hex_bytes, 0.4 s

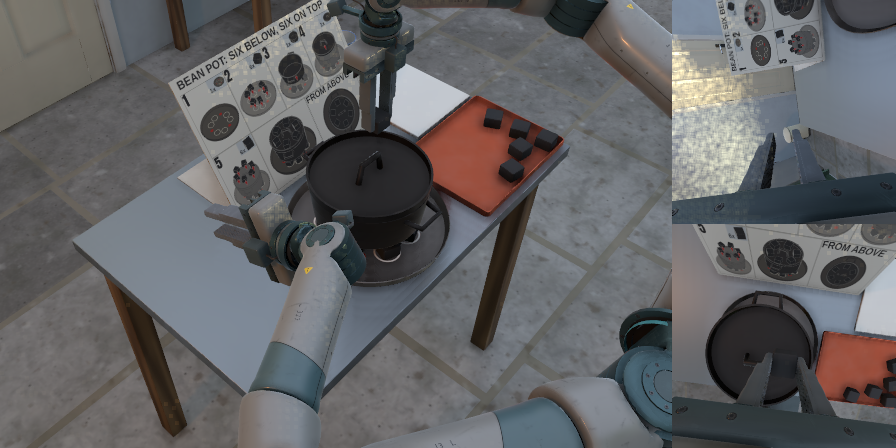R 73 816 1003, 1 100 -1, 67 0 74, 37. L -179 813 746, -68 41 61, 30 91 -27, 28. Base. Camera 1040, 0 74 67, 100 0 0

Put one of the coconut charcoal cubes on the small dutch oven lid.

97266CA867FC7FC7F2CA07FB801800800800800C8A800800800
